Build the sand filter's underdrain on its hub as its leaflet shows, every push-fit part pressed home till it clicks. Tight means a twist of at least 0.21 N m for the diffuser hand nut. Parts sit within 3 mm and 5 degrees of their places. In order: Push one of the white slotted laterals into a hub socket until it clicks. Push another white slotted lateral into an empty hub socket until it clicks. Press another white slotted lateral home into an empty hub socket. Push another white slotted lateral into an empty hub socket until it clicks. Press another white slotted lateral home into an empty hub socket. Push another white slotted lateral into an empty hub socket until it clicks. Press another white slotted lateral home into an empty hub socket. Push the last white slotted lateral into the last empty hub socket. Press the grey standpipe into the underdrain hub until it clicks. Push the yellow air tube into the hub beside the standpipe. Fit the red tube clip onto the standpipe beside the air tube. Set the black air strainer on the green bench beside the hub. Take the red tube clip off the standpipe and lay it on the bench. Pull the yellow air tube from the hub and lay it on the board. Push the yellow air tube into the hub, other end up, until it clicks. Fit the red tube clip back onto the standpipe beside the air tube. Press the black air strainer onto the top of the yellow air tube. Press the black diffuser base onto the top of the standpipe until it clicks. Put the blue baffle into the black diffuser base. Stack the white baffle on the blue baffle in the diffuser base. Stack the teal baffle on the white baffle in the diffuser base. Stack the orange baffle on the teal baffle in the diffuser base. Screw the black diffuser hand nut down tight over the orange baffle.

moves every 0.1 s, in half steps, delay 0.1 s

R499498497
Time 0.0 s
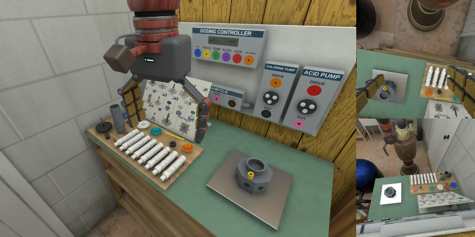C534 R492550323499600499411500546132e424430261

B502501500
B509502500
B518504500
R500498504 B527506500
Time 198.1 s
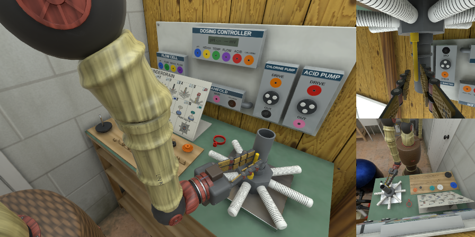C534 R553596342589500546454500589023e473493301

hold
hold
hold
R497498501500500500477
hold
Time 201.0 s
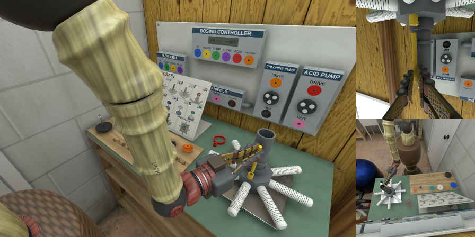C534 R553588341589500546454500589009e470486300

R473500500485498513500
R456508507471496522500
R442514518461492530500
R432518529455488533500
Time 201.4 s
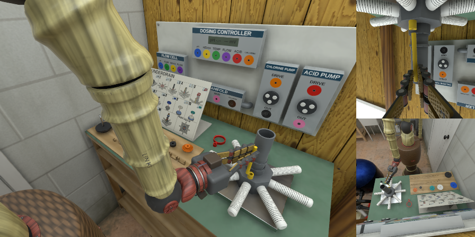C534 R547590342587516547452507587009e463475299

R427522535451484536500
R425524539451478536500
R425524539452474534500
R426524542453468532500
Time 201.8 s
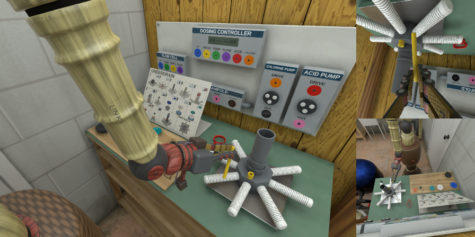C534 R532595349573551545438522575009e451459300

R425526543454464531500
R424526545455462529500
R424526545455460527500
R423526547457456523500
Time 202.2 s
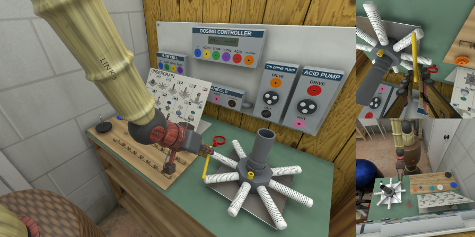C534 R517600358550577539418528549009e446452303

R424524545461456521500
R439520537471464517500
R455512527481474511500
R467510522488480507500
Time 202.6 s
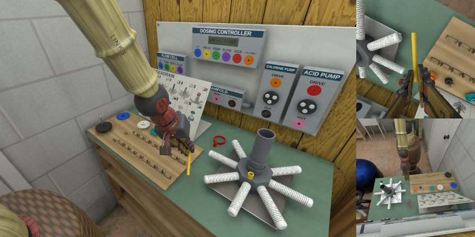C534 R504605366530591529405525519009e446451309

R468508520489482508500
R469508518489482508500
R471506517490482506500
R478504514491486505500
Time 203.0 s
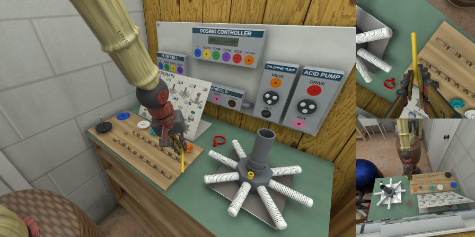C534 R498607370522595525402521504009e447451313

R481502511494488504500
R486504506495490502500
R485506504495490502500
R483504507495490502500
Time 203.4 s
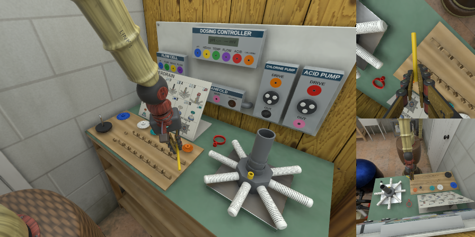C534 R494608372518596521402519495009e447452316

R481502511496490504500
R482502509496490504500
R485502508495490502500
R485502508495490502500
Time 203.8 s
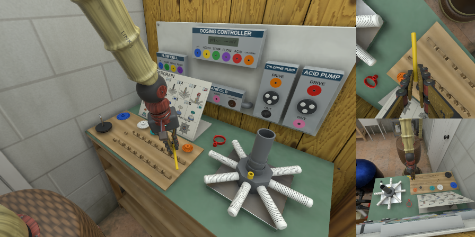C534 R491610374514597519402517487009e447452318

R482504509494488504500
R461512521488474505500
R432524538482456509500
R413536551479444510500
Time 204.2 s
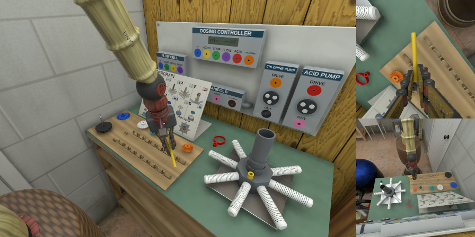C534 R485612377509599514405513473009e446455324

R410542556480440508500
R414548551486442506500
R424554545490446506500
R446554529496456504500
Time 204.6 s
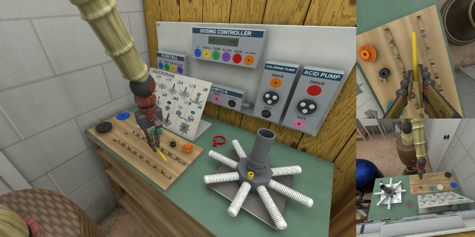C534 R467621388501600502423502436009e443463339

R471548514499470502500
R489528504502484501500
hold
R501496498
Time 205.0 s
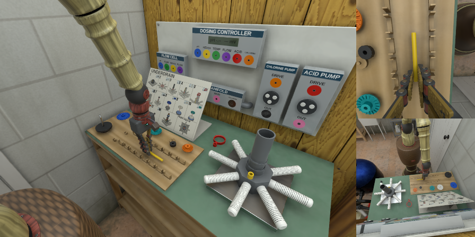C534 R462630392500600501436500423009e442468344

hold
hold
hold
hold
hold
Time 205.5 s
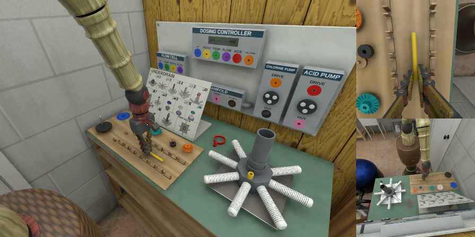C534 R462630392499600501436500423009e442468344

hold
hold
R504496497
R504496496
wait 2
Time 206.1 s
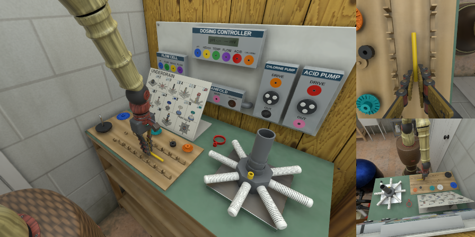C534 R462630391499600501436500423009e443468344

hold
R500504500
R502510501
R502510501499500502500
R503506499
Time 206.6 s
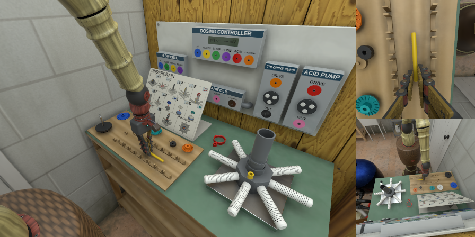C534 R462631392499600501436500423009e443470345

R501502498
hold
hold
R499498497500500500511
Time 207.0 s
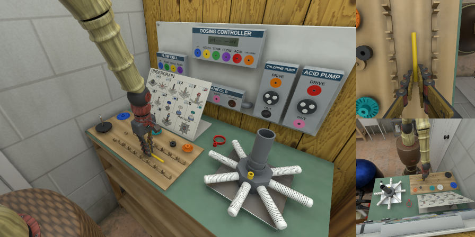C534 R462632392499600500436500423009e443470345

hold
hold
R501498498502500501500
hold
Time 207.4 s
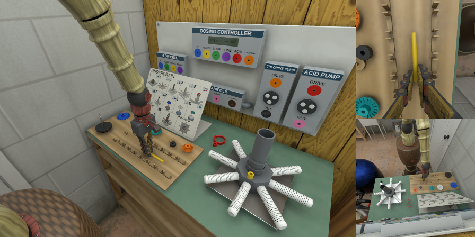C534 R462632392499600500436500423009e443470345

hold
hold
hold
R500482496
